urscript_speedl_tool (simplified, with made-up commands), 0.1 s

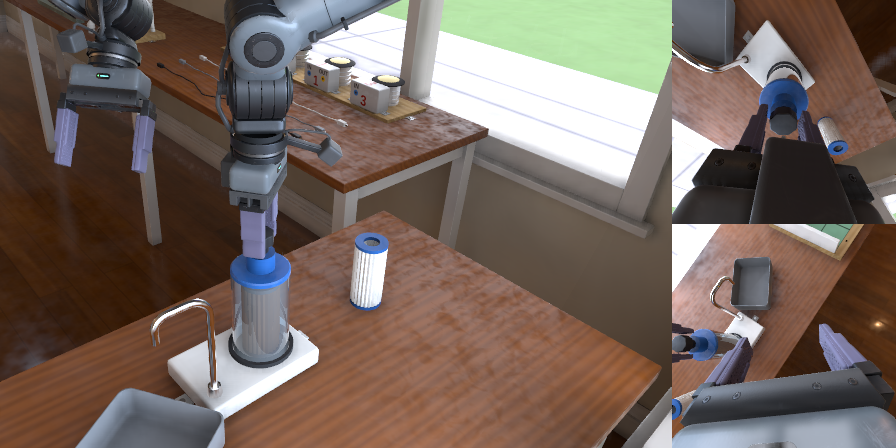R -294 371 732, -5 82 -57, -100 0 8, 94. L -75 445 675, 0 100 0, 18 0 98, 45. Base. Camera 1470, 3 53 85, 100 -6 0

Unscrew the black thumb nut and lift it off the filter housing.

right: speedl(in_tool([0.000, 0.000, 0.000, 0.00, 0.00, 0.00]), a=5)
right: rq_move(0)
left: speedl(in_tool([0.000, 0.000, 0.000, 0.00, 0.01, 1.94]), a=5)
left: rq_move(133)
set_base([0.000, 0.000, 0.00])
